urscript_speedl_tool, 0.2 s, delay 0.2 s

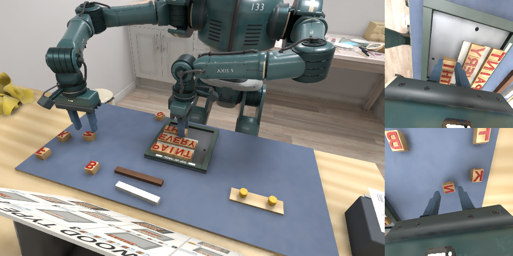R -311 407 509, -1 100 0, -99 -1 14, 42. L -10 422 530, 0 100 0, -29 0 -96, 29. Base. Camera 1248, 3 61 79, 100 -5 0

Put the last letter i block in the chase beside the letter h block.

speedl(in_tool([-0.001, -0.001, 0.042, 0.00, 0.00, 0.00]), a=5) # right
rq_move(197) # right
speedl(in_tool([0.000, 0.000, 0.000, 0.00, 0.00, -0.04]), a=5) # left
rq_move(152) # left
set_base([0.000, 0.000, 0.00])
